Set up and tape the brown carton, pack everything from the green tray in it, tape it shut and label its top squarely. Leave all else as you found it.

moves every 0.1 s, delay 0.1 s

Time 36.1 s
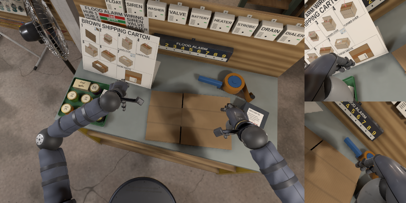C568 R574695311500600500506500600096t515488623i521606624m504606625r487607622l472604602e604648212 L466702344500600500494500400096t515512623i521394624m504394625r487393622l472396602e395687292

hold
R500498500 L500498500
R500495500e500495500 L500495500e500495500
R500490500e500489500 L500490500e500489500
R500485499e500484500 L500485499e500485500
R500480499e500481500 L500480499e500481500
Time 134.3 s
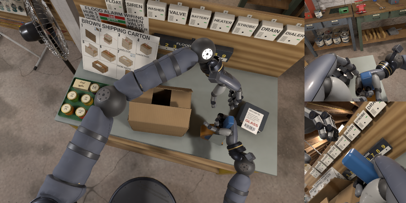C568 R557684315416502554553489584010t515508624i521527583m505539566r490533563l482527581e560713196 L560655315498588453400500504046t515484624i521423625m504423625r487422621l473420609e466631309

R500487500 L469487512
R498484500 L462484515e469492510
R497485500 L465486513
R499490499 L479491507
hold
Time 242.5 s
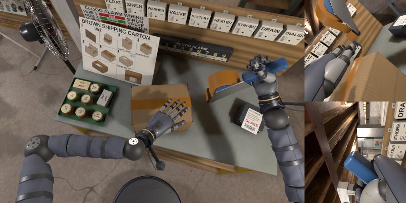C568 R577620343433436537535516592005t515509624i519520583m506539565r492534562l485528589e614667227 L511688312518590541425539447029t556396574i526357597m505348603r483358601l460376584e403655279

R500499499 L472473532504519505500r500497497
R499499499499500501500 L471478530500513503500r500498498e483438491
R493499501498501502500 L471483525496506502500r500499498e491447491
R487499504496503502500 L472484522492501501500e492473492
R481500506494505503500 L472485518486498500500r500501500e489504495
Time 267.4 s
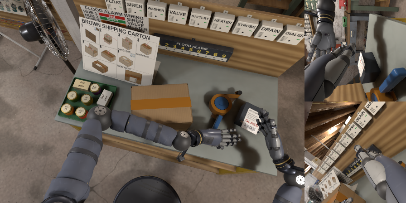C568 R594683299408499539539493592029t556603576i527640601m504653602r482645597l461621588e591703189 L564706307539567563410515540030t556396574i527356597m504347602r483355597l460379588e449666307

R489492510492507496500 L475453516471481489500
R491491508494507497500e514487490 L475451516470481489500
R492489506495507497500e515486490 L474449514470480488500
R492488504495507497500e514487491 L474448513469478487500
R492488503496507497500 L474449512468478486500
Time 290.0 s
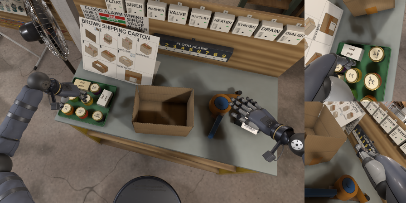C568 R589687308488597519449477583027t555604574i526641600m504651606r483644598l460623585e625625205 L404707338471594483419466452096t517507625i524397625m506395625r490460567l478461560e369662264

L500515500i500500499m500505500
Lt500499500i500498498m500505500
Li500496498
Li500496498
Li500496498
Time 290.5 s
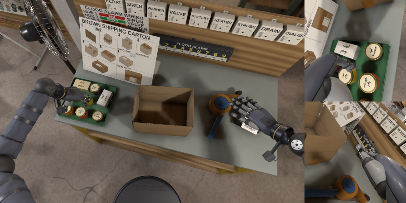C568 R589687308488597519449477583027t555604574i526641600m504651606r483644598l460623585e625625205 L404716338471594483419466452083t515503624i523405627m506403625r490460566l479461560e369664264

Lt500496500i500493498m500502500
Lt499500500i501491498m501500500
L500500500t500501500i501496498m500499500
Lm500499500
Li500503500
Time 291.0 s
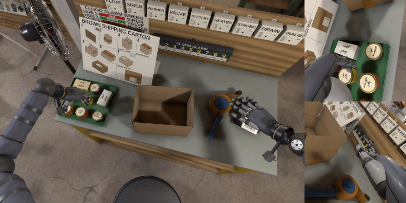C568 R589687308488597519449477583027t555604574i526641600m504651606r483644598l460623585e625625205 L404716338471594483419466452086t515502624i524400626m507404625r490460566l479461560e369664264

Lt500497500i500500501m500502500
L500504500t500495500i500505500m500505500
L500516500t500495500i500503500
L500527500t500495500i500501499m500505500
L500531500t500495500i500502499m500505500
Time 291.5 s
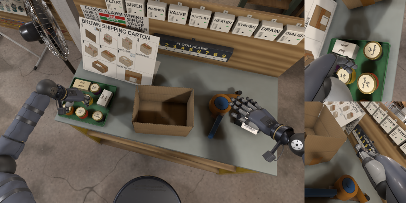C568 R589687308488597519449477583027t555604574i526641600m504651606r483644598l460623585e625625205 L404720338471594483419466452076t515498624i524405626m506408625r490460566l479461560e370665263

L500529500t500495500m500505500
L500524500t500496500i500504500m500505500
L500520500t500496500i500505500m500505500
L500515500t500496500i500505500m500505500
L500509500t500496500i500505500m500505500
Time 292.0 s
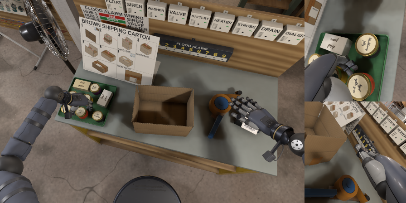C568 R589687308488597519449477583027t555604574i526641600m504651606r483644598l460623585e625625205 L404734338471594482419466452064t515491624i524410625m506416625r490460566l479461560e373670263

L500504500t500496500i500505500m500505500
Lt500501500i500505500m500505500
Li500505500m500505500
Li500505500m500501500
Li500505500m500499500
Li500505500
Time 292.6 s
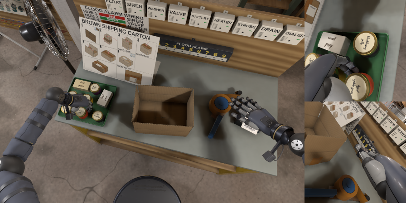C568 R589687308488597519449477583027t555604574i526641600m504651606r483644598l460623585e625625205 L404736338471594483419466452056t515491624i524419625m506422626r490460566l479461560e373671263

Li500505500
Lt500496500i500501500m500503499
Lt500488500i500504500m500506499r500500498l500499498
Lt501481498i499506499m500509498r500500497l501500497
Lt501482498i499508499r500500497l501499497
L501498500t501482498i499510499m500510498r500500497l501499497
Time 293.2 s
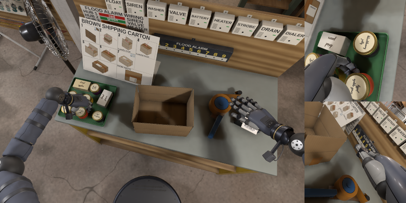C568 R589687308488597519449477583027t555604574i526641600m504651606r483644598l460623585e625625205 L404736338471594483419466452051t515488624i524422625m506423625r490460564l479461557e373671263

L501493500i499511499r500500497
L501485500r500500497l500500498
L504472501500501500500r500500497l500500498
L510461501500502500500
L522458502500503500500i499509498r500499497l500499498
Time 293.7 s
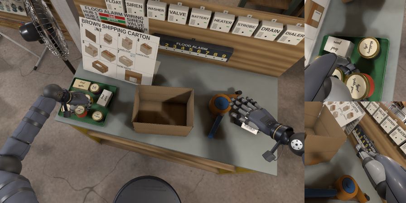C568 R589687308488597519449478583027t555604574i526641600m504651606r483644598l460623585e625625205 L406727338471594483419466453048t515487625i524423626m506425625r490460560l479460554e372669263

L534459502500504500500
L545459502500506500500
L551459501500507500500r499499498l500499498e518489524
L556459498499508500500
L559459495499508500500
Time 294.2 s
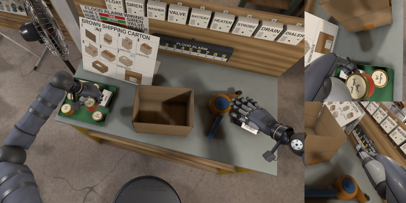C568 R589687308488597519449478583027t555604574i526641600m504651606r483644598l460623585e625625205 L427704339469594486414466461048t515487625i524423625m506425625r490458557l478458551e377664272

L562462491500509500500
L563465488500510500500
L564471484500509500500
L564477481500509500500
L563485479500509500500
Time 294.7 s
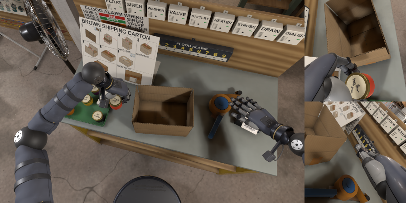C568 R589687308488597519449478583027t555604574i526641600m504651606r483644598l460623585e625624205 L462686332467594492409466477048t515487625i524423625m506425625r490458556l478458551e395659286

L559492478500509500500e538495515
L552501479500508499500
L541511483500506499500
L526525489500504500500
L513537494500502500500
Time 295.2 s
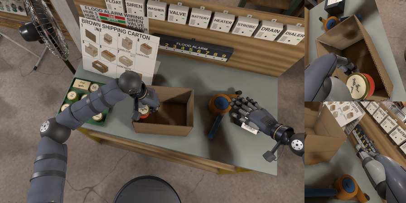C568 R589687308488597519449477583027t555604574i526641600m504651606r483644598l460623585e625625205 L490687322466594497407465490048t515487625i524423625m506425625r490458556l478458551e415658293

L504545497
L500548500
L499549501500500499500t502483498r500499500
L500549500
L500548499
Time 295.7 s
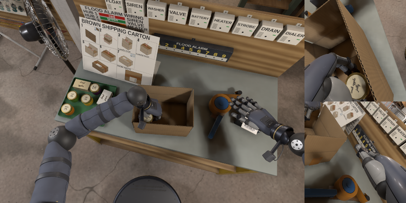C568 R589687308488597519449477583027t555604574i526641600m504651606r483644598l460623585e625625205 L492712321466594497407466491048t515487625i524423625m506425625r490458556l478458551e416670289

L500546499
L499538500
L499528500
L500518500
L500511499
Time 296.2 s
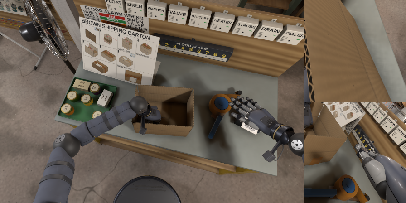C568 R589687308488597519449477583027t555604574i526641600m504651606r483644598l460623585e625625205 L491733321466594497406466492048t516487625i524423625m506425625r490457556l478458551e417679284

hold
hold
hold
L499503500t501483498i499507499m500507498
Lt500492500i499503500m500503500
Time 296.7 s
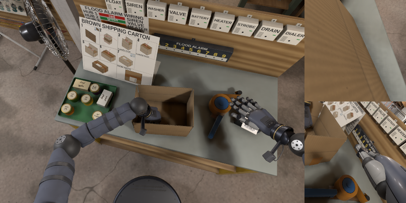C568 R589687308488597519449477583027t555604574i526641600m504651606r483644598l460623585e625625205 L492734321466594497406466491048t516488625i524424625m506425625r490457556l478458551e417680284

Lt500501500i500499500m500499500
Lt500501500i500498500m500498500
Lt500502500i500497500m500496500
L500501500t500502500i500496500m500496500
Lt500508500i500489500m500488500r500502502l500501501
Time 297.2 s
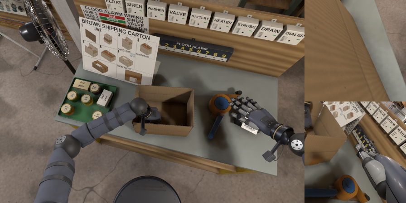C568 R589687308488597519449477583027t555604574i526641600m504651606r483644598l460623585e625625205 L491735321466594497406466491055t516492625i524421625m506423625r490457556l478458551e417681283

Lt500516499i500483500m500482500r500502506l501502505
Lt499512499r500500505l500502504
Lt499504500r500500503l501501506
Lm500497500r500500502
Lr500500502l501501504
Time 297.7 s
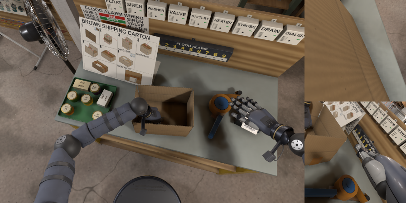C568 R589687308488597519449477583027t555604574i526641600m504651606r483644598l460623585e625625205 L492735321466594497406466491086t515505624i524404625m506404625r490459561l478460556e417681283

L500499500r500500502l500500502
L500492500t500499500r500500502
L500481499r500500502l500500501e496490506
L499468500
L499457500r500500501
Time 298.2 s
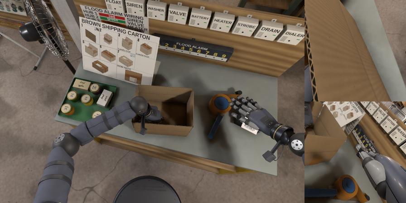C568 R589687308488597519449477583027t555604574i526641600m504651606r483644598l460623585e625625205 L492729321466594497406466491084t515503625i524404625m506404625r490459565l478461559e416679285

L500452500r500501501
L500450500
L500450500
L500451500
L497453501
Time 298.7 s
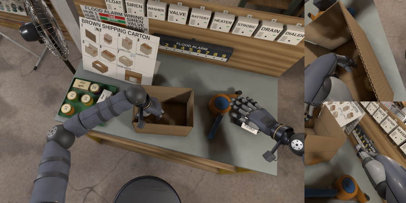C568 R589687308488597519449477583027t555604574i526641600m504651606r483644598l460623585e625625205 L491703321466594497406466491084t515503625i524404625m506404625r490460566l478461560e415668290

L491457503
L476467507
L459478512500501500500
L443489516500502500500
L433496519
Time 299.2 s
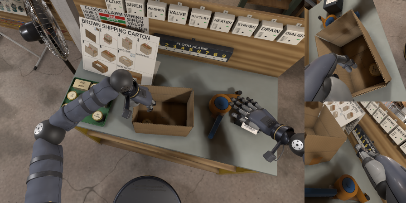C568 R589687308488597519449477583027t555604574i526641600m504651606r483644598l460623585e625625205 L478685325466594498406466492084t515503625i524404625m506404625r490460566l479461560e410659292

L426503520499501500500e455495482
L424509520499502500500e456495479
L423515519500502501500
L422521518
L423526516500501500500
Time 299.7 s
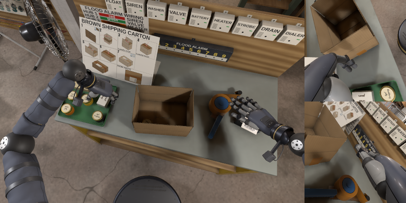C568 R589687308488597519449477583027t555604574i526641600m504651606r483644598l460623585e625625205 L437689336466594498406466495084t515503625i524404625m506404625r490460566l479461560e386658282

L425531513500502500500
L429534510
L434535507500502501500
L439536505
L443536503501502501500
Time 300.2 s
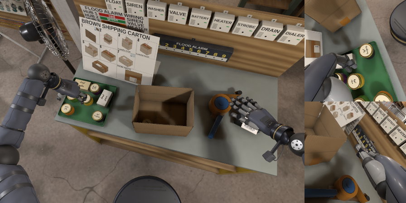C568 R589687308488597519449477583027t555604574i526641600m504651606r483644598l460623585e625625205 L398707342466594499406466498084t515503625i524404625m506404625r490460566l479461560e374660271

L461525501
L484510500
hold
hold
hold
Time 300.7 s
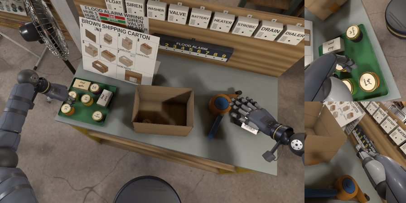C568 R589687308488597519449477583027t555604574i526641600m504651606r483644598l460623585e625625205 L385716343466594500406466499084t515503625i524404625m506404625r490460566l479461560e373662269

hold
L500514500t500496500i500506500m500505500
L500527499
L500532499t500496500i500506500m500505500e504508500
L500529500t500496500i500506500m500505500
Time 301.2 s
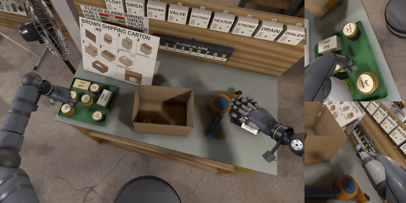C568 R589687308488597519449477583027t555604574i526641600m504651606r483644598l460623585e625625205 L385723342466594500406466499076t515499625i524409625m506408625r490460566l479461560e374664268

L501525500i500506500m500505500
L500521499t500497500i500506500m500505500
L499515500t500497500i500506500m500505500
L500510500t500497500i500505500m500505500
L500506500t500496500i500505500m500505500
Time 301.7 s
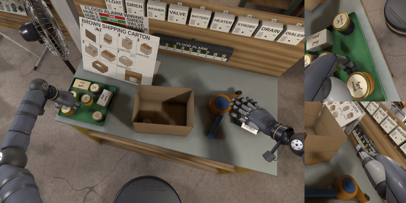C568 R589687308488597519449477583027t555604574i526641600m504651606r483644598l460623585e625625205 L385735343466594500406466499063t515495625i524418625m506415625r490460566l479461560e376667269

L500502500t500496500i500501500m500505500
Lt500496500i500499500m500505500
Lt500496500m500505500
Lt500496500m500505500
Lt500500499i500501500m500501500
